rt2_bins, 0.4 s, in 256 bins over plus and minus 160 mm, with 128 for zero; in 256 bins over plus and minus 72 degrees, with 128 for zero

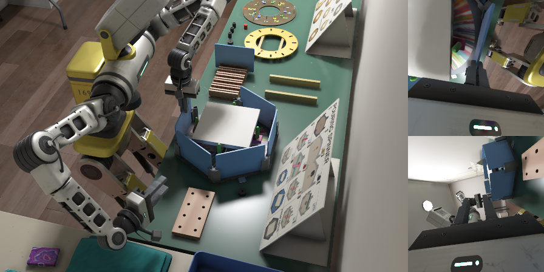R 267 -371 191, 39 92 0, 0 0 -100, 30. L 226 32 118, 0 0 -100, -100 7 0, 3. Base. Camera 611 -1177 1227, -18 69 -70, 98 21 -5

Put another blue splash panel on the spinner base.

0 128 128 128 128 128 128 185 128 128 127 128 128 128 218 128 128 128
